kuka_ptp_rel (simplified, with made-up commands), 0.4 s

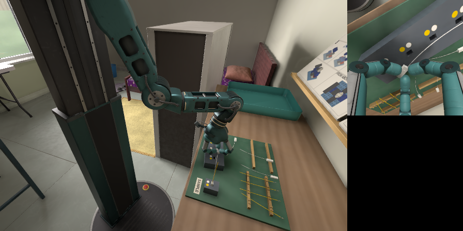R joints -42 15 73 -4 -111 -10, 363 250 60, 18 21 -96, 61 74 27, 13, tips 0 -16 136, 13 7 136, -12 7 136. Torso joints 834. Base. Camera 485 -271 572, -47 68 -55, 82 58 2

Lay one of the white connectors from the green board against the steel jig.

PTP_REL {A1 -4.09, A2 7.42, A3 -12.76, A4 -13.90, A5 0.25, A6 -23.67}
GRIP(0.0)
